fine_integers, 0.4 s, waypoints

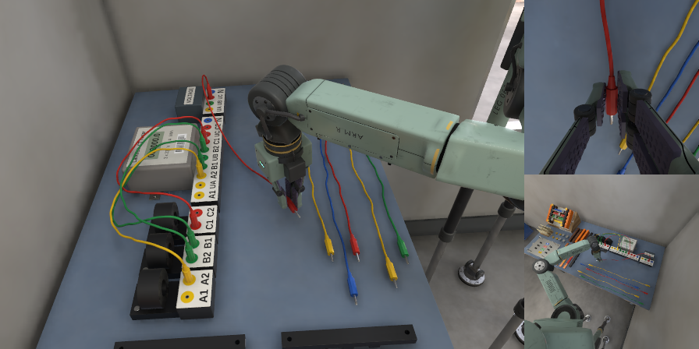R 690 -112 64, -9 -7 -99, -99 -4 9, 12. Base. Camera 924 365 617, -27 -69 -68, -91 41 -6
68965,-11156,6429,21889,-20897,-203,1155,0,0,0

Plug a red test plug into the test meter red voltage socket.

70431,-11462,12727,18187,-18318,814,0,-6,27,-1
